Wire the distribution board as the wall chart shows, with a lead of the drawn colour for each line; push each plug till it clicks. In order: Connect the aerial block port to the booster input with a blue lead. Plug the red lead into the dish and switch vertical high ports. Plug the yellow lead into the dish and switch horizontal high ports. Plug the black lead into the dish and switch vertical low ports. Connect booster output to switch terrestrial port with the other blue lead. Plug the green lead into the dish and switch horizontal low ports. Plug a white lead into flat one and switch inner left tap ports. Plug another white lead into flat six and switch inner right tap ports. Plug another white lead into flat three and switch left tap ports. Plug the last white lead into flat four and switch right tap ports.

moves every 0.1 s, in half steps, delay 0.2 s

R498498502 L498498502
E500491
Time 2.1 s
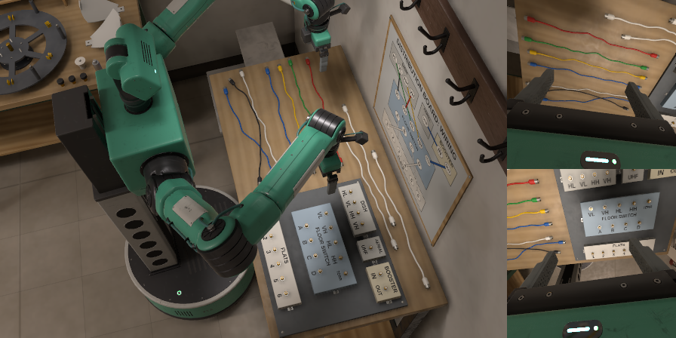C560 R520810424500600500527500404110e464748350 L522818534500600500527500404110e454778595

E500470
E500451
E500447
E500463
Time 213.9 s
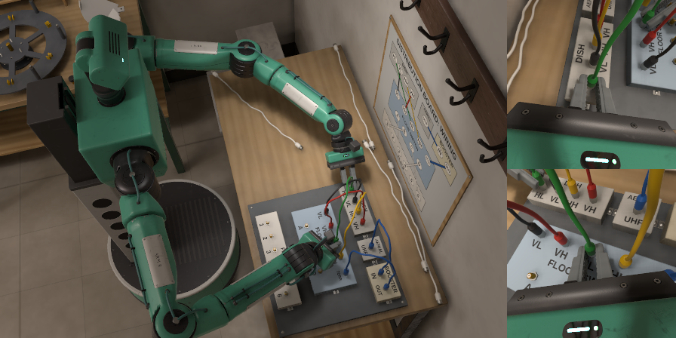C560 R531874402555566551568500427013e424812325 L546873443517566427403500478014e464825542

hold
hold
hold
hold
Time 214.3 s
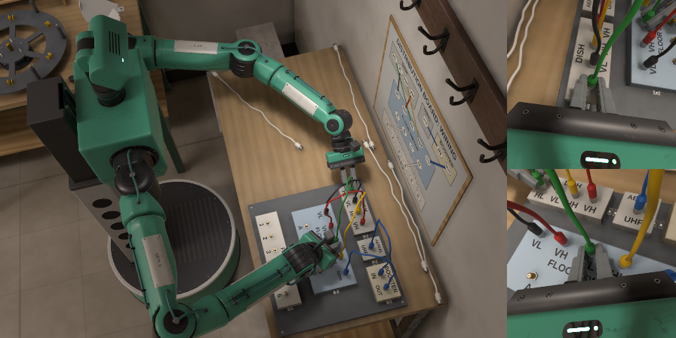C560 R531874402555566551568500427013e424812325 L546873443517566427403500478014e464825542

hold
hold
hold
hold
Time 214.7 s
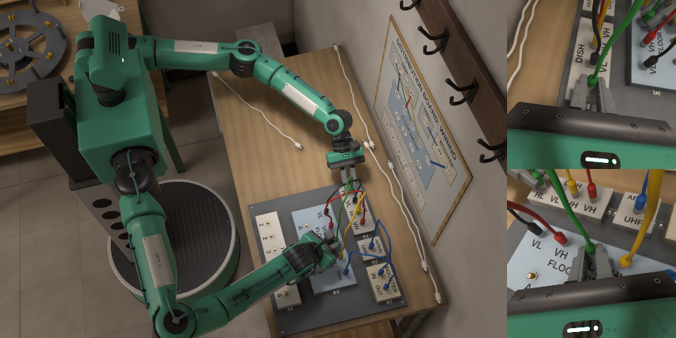C560 R531874402555566551568500427013e424812325 L546873443517566427403500478014e464825542

hold
hold
hold
hold
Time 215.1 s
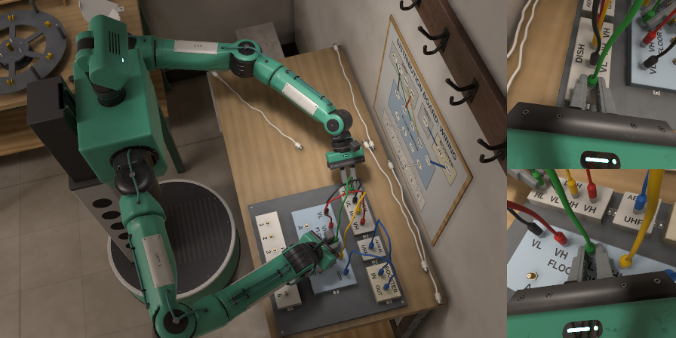C560 R531874402555566551568500427013e424812325 L546873443517566427403500478014e464825542

hold
hold
hold
hold
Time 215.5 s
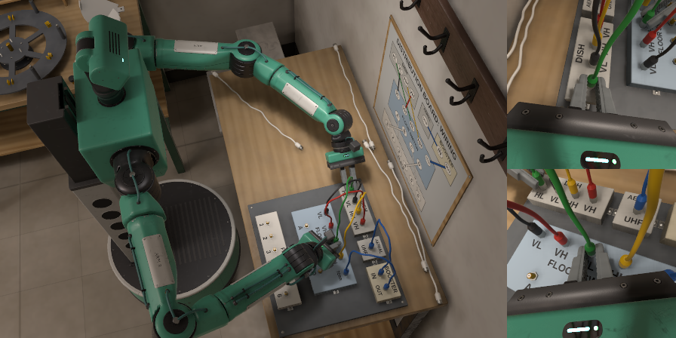C560 R531874402555566551568500427013e424812325 L546873443517566427403500478014e464825542

hold
hold
hold
hold
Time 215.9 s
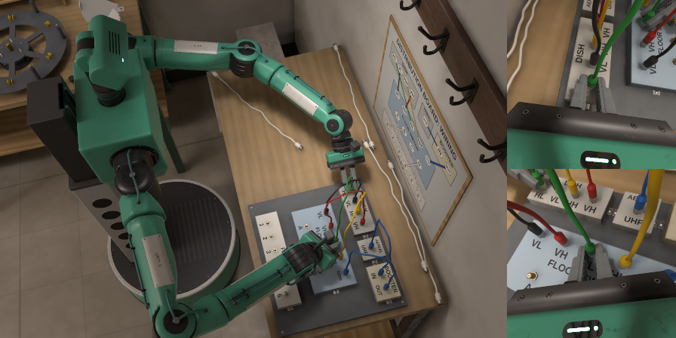C560 R531874402555566551568500427013e424812325 L546873443517566427403500478014e464825542

hold
hold
hold
hold
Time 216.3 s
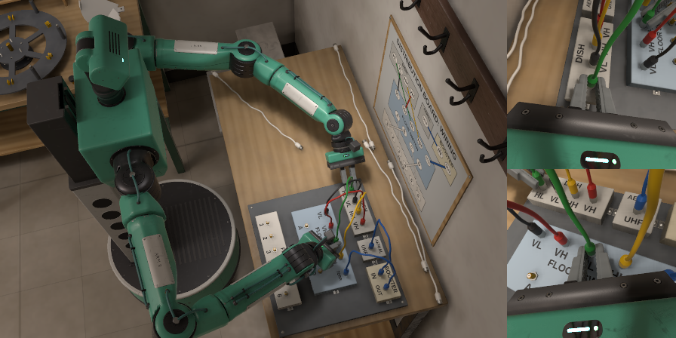C560 R531874402555566551568500427013e424812325 L546873443517566427403500478014e464825542

hold
hold
hold
hold
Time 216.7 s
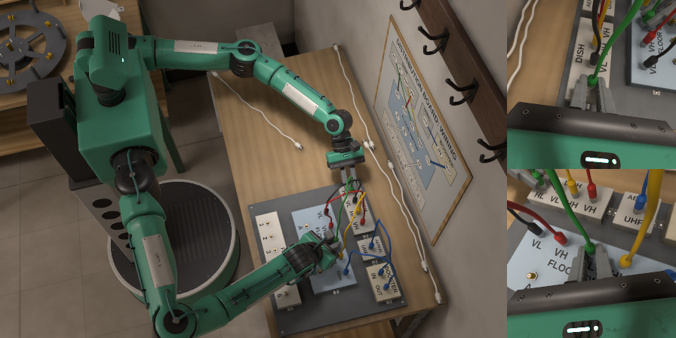C560 R531874402555566551568500427013e424812325 L546873443517566427403500478014e464825542

hold
hold
hold
hold
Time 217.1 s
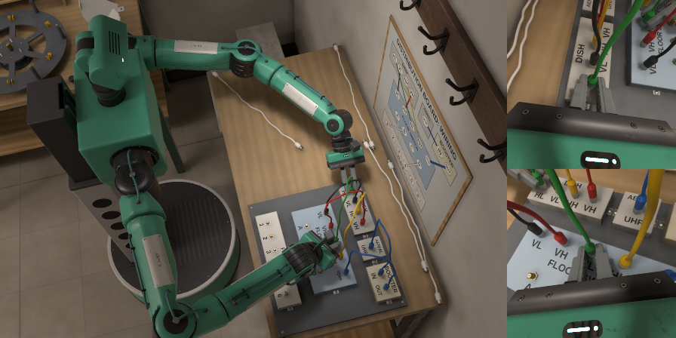C560 R531874402555566551568500427013e424812325 L546873443517566427403500478014e464825542

hold
hold
hold
hold
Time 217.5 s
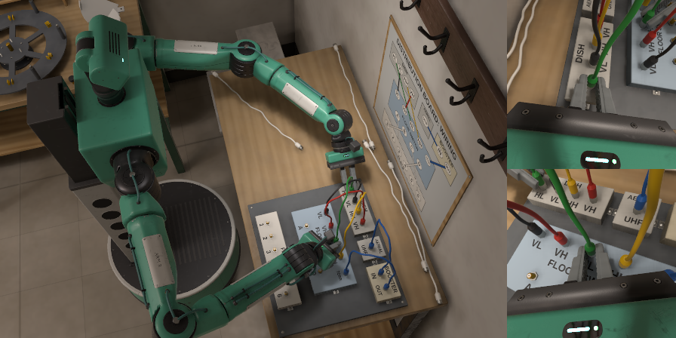C560 R531874402555566551568500427013e424812325 L546873443517566427403500478014e464825542

hold
hold
hold
hold
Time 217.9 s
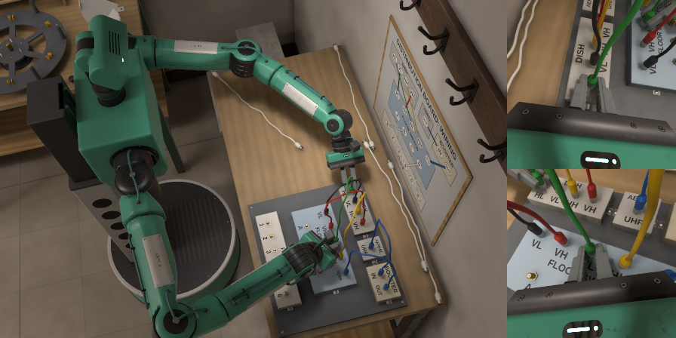C560 R531874402555566551568500427013e424812325 L546873443517566427403500478014e464825542

hold
hold
hold
hold
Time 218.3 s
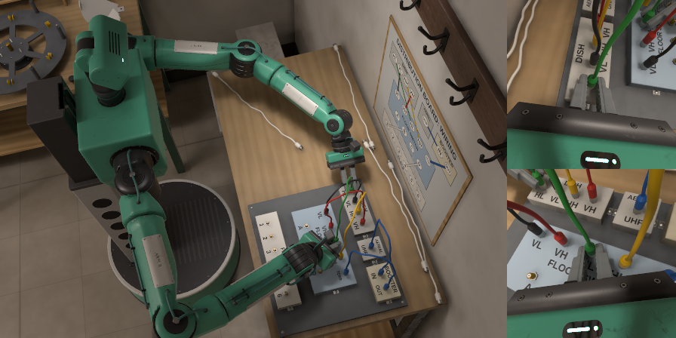C560 R531874402555566551568500427013e424812325 L546873443517566427403500478014e464825542

hold
hold
hold
hold
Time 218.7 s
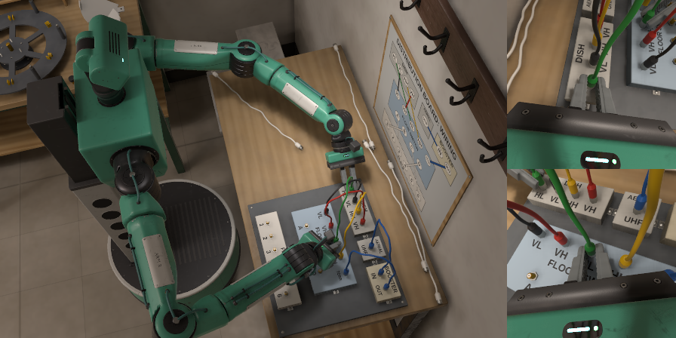C560 R531874402555566551568500427013e424812325 L546873443517566427403500478014e464825542

hold
hold
hold
hold
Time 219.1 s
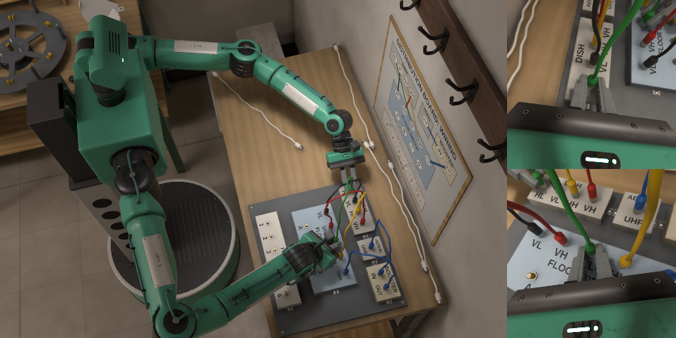C560 R531874402555566551568500427013e424812325 L546873443517566427403500478014e464825542

hold
hold
hold
hold
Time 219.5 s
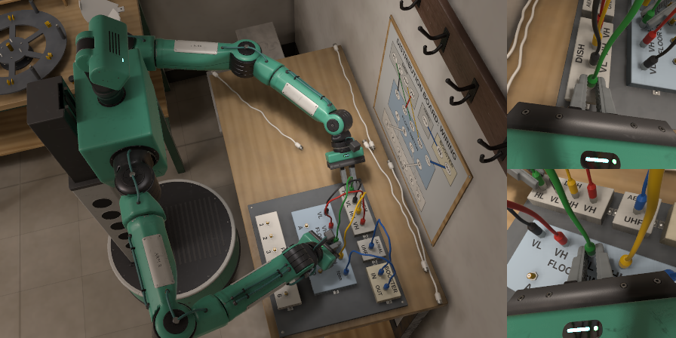C560 R531874402555566551568500427013e424812325 L546873443517566427403500478014e464825542

hold
hold
hold
hold
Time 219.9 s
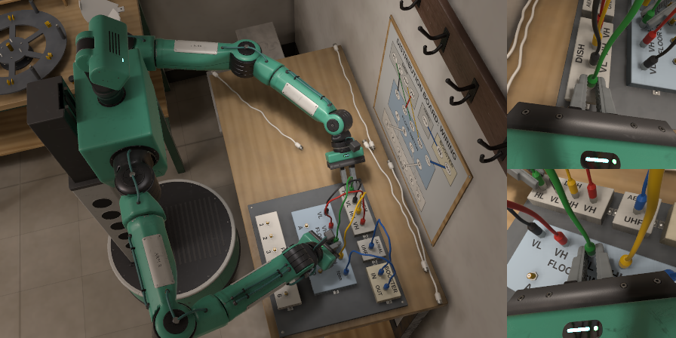C560 R531874402555566551568500427013e424812325 L546873443517566427403500478014e464825542

hold
hold
hold
hold
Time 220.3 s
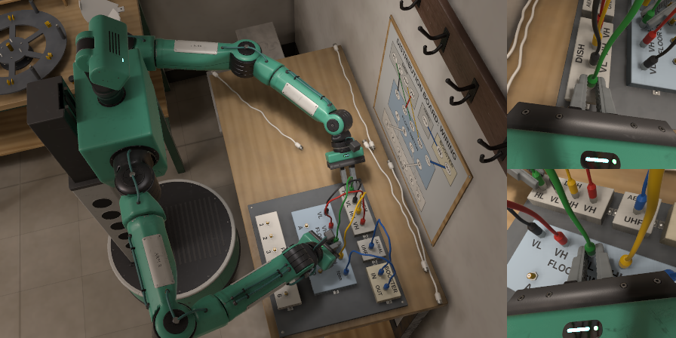C560 R531874402555566551568500427013e424812325 L546873443517566427403500478014e464825542

hold
hold
hold
hold
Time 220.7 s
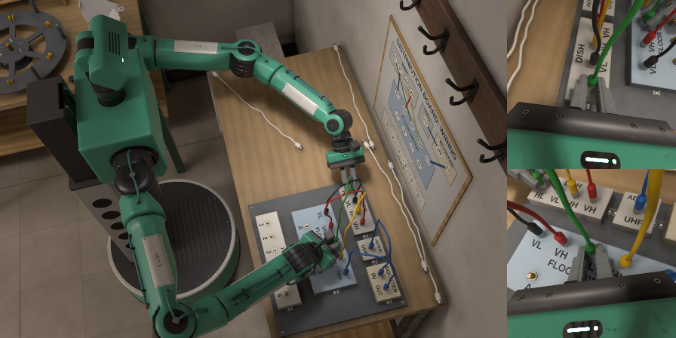C560 R531874402555566551568500427013e424812325 L546873443517566427403500478014e464825542

hold
R496496501500500500500 L496496501500500500500
hold
hold
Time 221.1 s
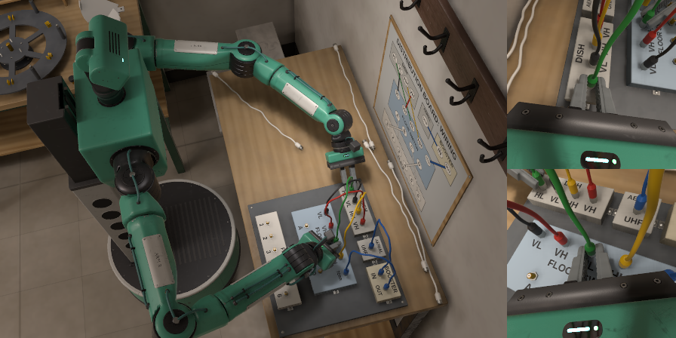C560 R531874402555566551568500427013e424812325 L546873443517566427403500478014e464825542

hold
hold
hold
hold
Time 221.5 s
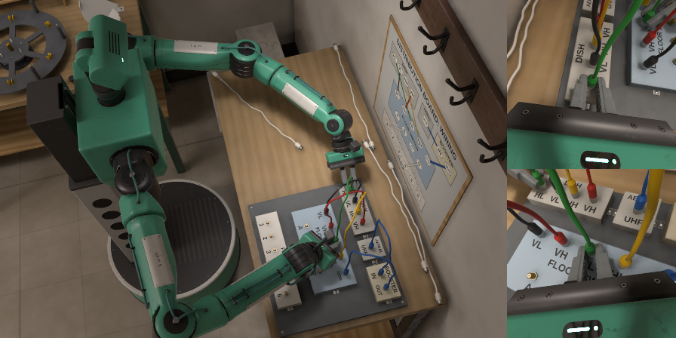C560 R531874402555566551568500427013e424812325 L546873443517566427403500478014e464825542

hold
hold
hold
hold
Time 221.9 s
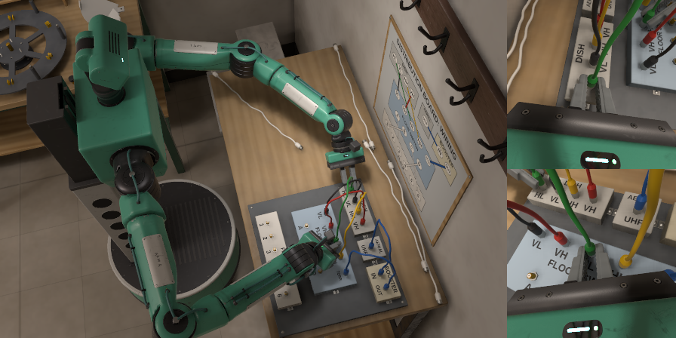C560 R531874402555566551568500427013e424812325 L546873443517566427403500478014e464825542

hold
hold
R498496502500500500519 L496496501500500500518
hold
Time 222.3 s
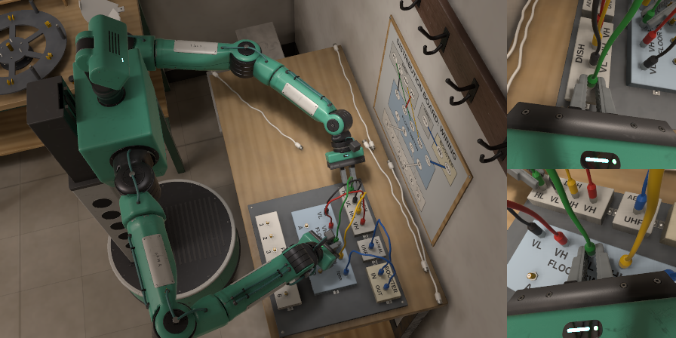C560 R531874402555566551568500427013e424812325 L546873443517566427403500478014e464825542

hold
hold
R492490499 L497492508
R484476489500500498500 L493480519498500500500
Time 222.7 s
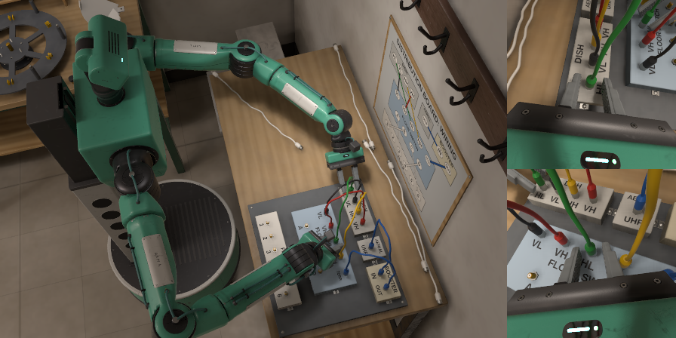C560 R530874402555566551568500427032e424812325 L545873443517566427403500478032e464825542

R473458479 L491468531
R462446471 L488458539
R457438469 L485454544
R460428473498498500500 L482454550502500500500
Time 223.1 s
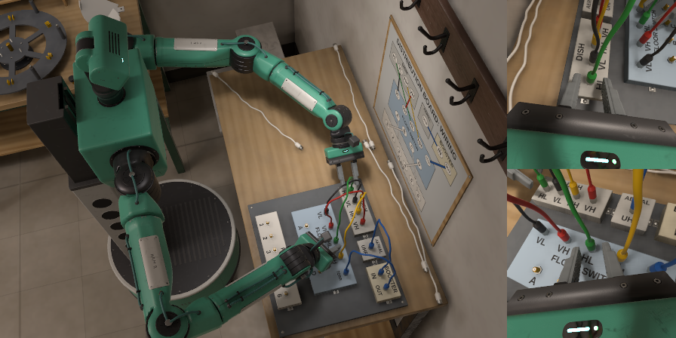C560 R528870399555566551568500427032e419811324 L545870447517566426403500478032e464823547

R467420489494494501500 L477460555506498503500e495460554
R478412509490492500500 L468468560510498504500e493454558
R488410526486490500500 L459480562513498506500e489458557
R490410537484488501500e520496503 L451492565517496509500e487456555
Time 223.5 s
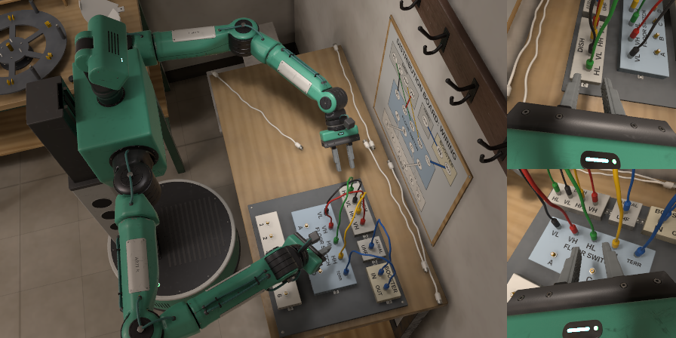C560 R519854393554567551569498428032e407811321 L541860457517567428403500477032e463816560

R491416543482488501500e553492511 L443500566521496509500e483452552
R492428549477486502500 L438508567522496512500e482454546
R491444555475482502500 L438508567522494512500
R488458559473480502500 L438508567522494512500
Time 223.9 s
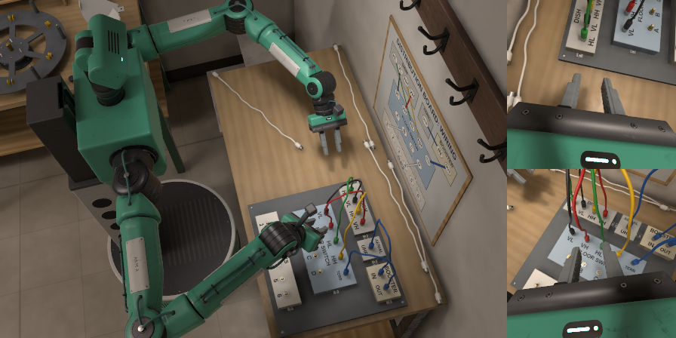C560 R517835400550573547575490435032e413810322 L531858471515577438404497474032e460805574

R486470559474480500500 L436506567522494512500
R488480559474482500500 L436506567524494512500e479456529
R488488559473482502500 L436506567524496512500e477454527
R489494557473480502500 L438506567522496512500e478460525
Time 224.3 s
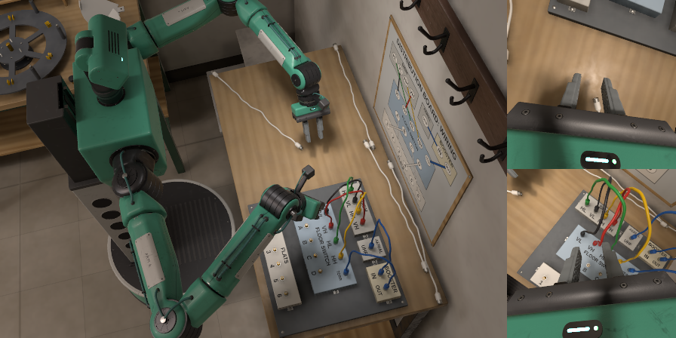C560 R515826413543582538584479449032e429806327 L517861486511587452405494468032e455796584

R489498557473480502500 L438506567522494512500
R488500559473482502500 L439504565522494512500
R488508559473482502500 L438504567524496512500
R488522559473480502500 L436506567524496512500e479470517
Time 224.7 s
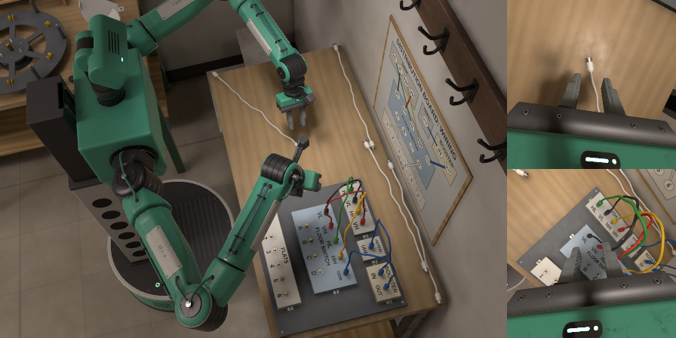C560 R513825425538589526590471467032e444801335 L504862500504595468408492463032e449786591

R489532557474480500500 L436504567522494512500e477468516
R489536557474480500500 L438504567522494512500e479474515
R489540557473482502500 L438504567522494512500e479478517
R491540557473482502500 L436504567522494512500e479480517
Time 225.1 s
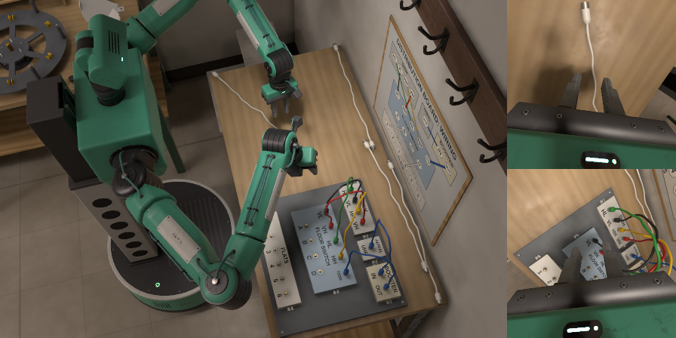C560 R511829438534593512594467487032e459797346 L490864515497599485410491457032e443779596

R489540557473480502500 L436504567522494512500e480480513
R489540557473480502500 L437504565524496512500
R491538557474482500500 L439502565524496512500
R491538557474482500500 L439502565523494510500
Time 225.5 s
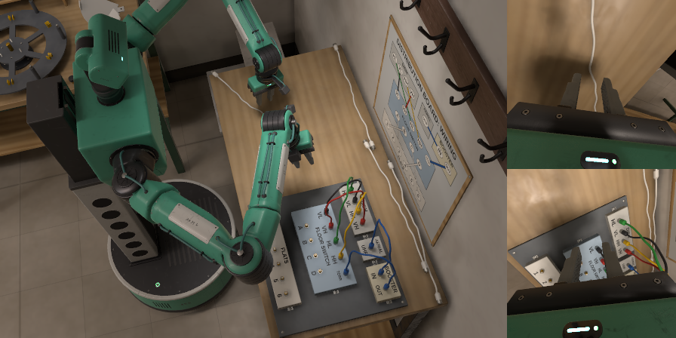C560 R509839451532595497594468508032e472794361 L476865530488599502413491451032e438773601

R491538557473480502500e544492590 L436502567523494510500
R489538557473480502500 L434502566522494512500e480502521
R489536557474480500500 L437500565522494512500e481518529
R491538555474482500500 L439502565522494512500e480530535
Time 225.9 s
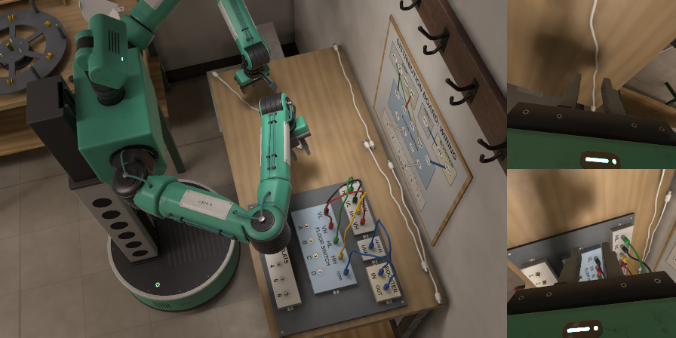C560 R507848463533593482592473528032e483793380 L463866544480596519416493446032e432770605

R493538558473482502500e524498601 L439502563522494512500e480530535
R493538558473480502500e515480608 L439502563524494512500e482518525
R491536555474480500500e509484607 L439504561522494512500e481506517
R491536555474480500500e503486608 L442508557521496509500
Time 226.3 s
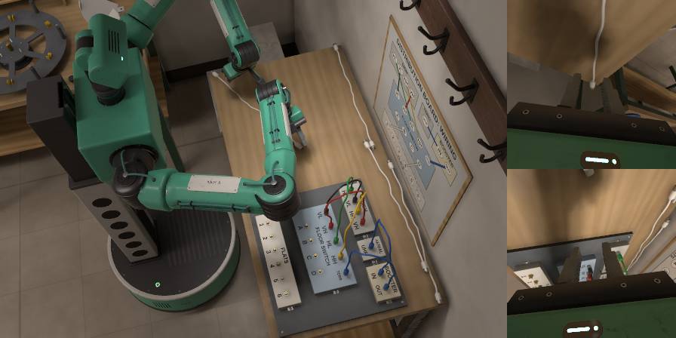C560 R505857476536588468587482547032e490792402 L449867559470590533419495441032e427775613

R491536553475482502500e497490607 L447512550519496509500e487520520
R492538547477484502500e497506595 L456518544517496509500e490540527
R496540538482486501500 L466522533513496506500e495538519
R496538522490492500500 L479526519510498504500e505526507
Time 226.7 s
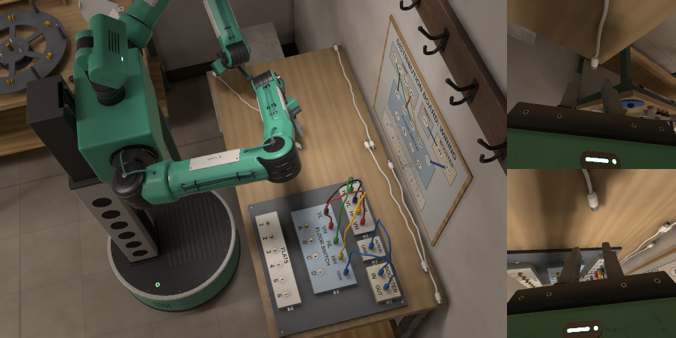C560 R504866489541580456579494561032e490788426 L437869572462581545422498438032e422777617

R497530508496496499500 L489520506
R498514498 L494508497
R498502498
L498498498
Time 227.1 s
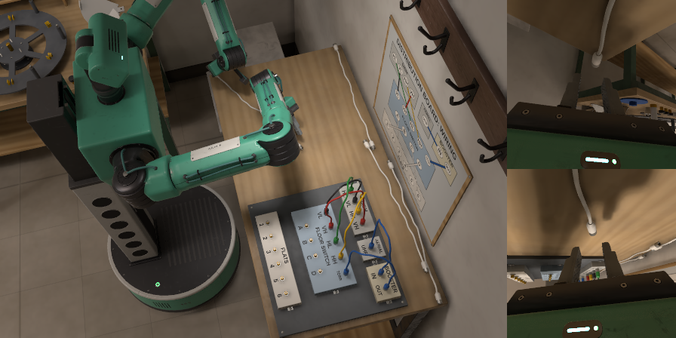C560 R503874495544575451574500567032e490793438 L431875577458576550423500436032e422783620

hold
hold
hold
R499498494 L501498494
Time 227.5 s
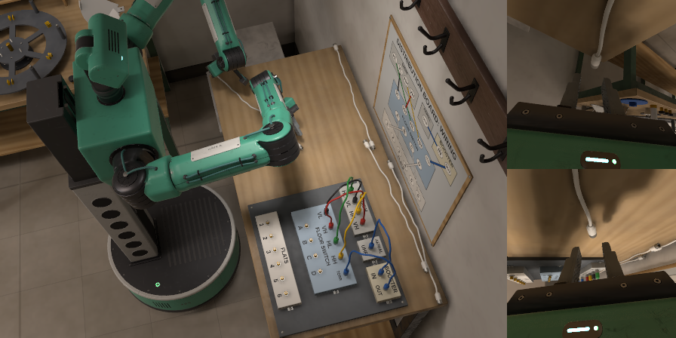C560 R503875495544575451574500567032e490793438 L431875577458576550423500436032e422783620

L503500494
R499500494 L501500496
hold
R498498498 L498498498
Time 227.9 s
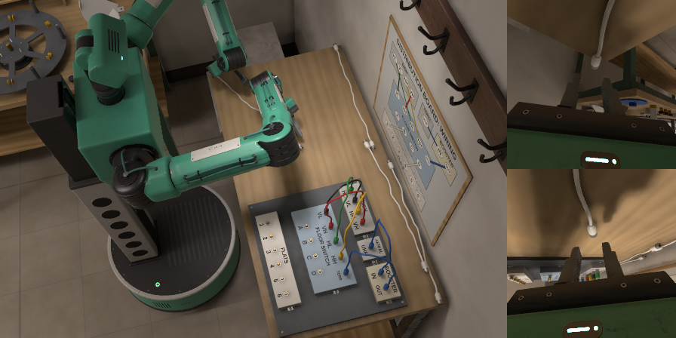C560 R503875494544575451574500567032e490793437 L432875577459576550423500436032e422784620

hold
hold
hold
hold
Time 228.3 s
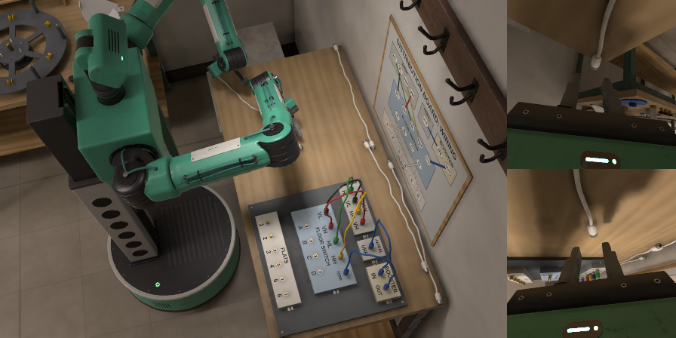C560 R503875494544575451574500567032e490793437 L432876577459576550423500436032e422784620

hold
hold
hold
hold
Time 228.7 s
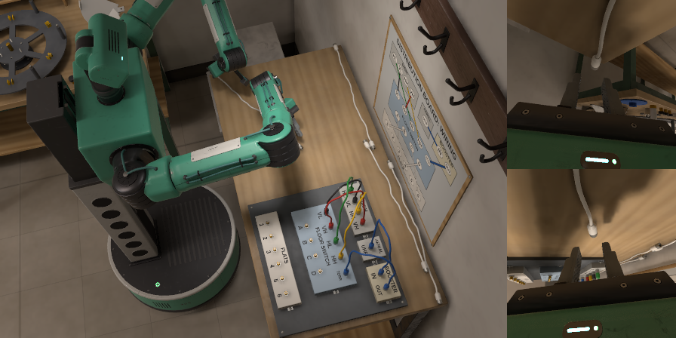C560 R503875494544575451574500567032e490793437 L432876577459576550423500436032e422784620

hold
hold
hold
hold
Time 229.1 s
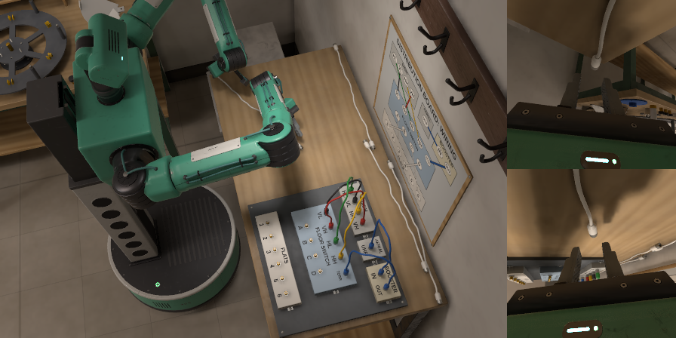C560 R503875494544575451574500567032e490793437 L432876577459576550423500436032e422784620

R507516495500500500492 L494512497500496500492
R513534492 L491526494502492500500
R511536494 L493530495
R505530497 L494526497500498500500
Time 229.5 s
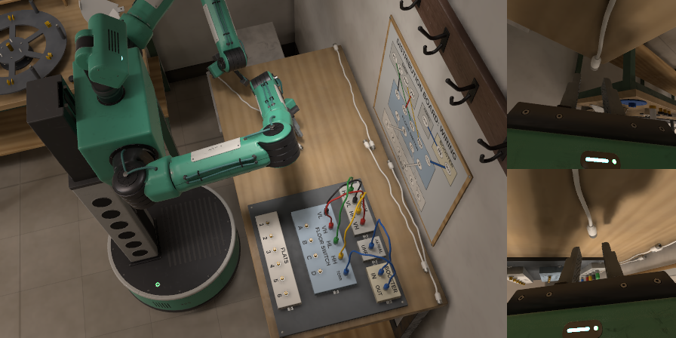C560 R504876494544575451574500567024e490794437 L431877577458576550424500435024e423784620

R500526498 L494524497
R498520498 L496520497e506526501
R498510498 L498512498e501522506
R498504498502502500500
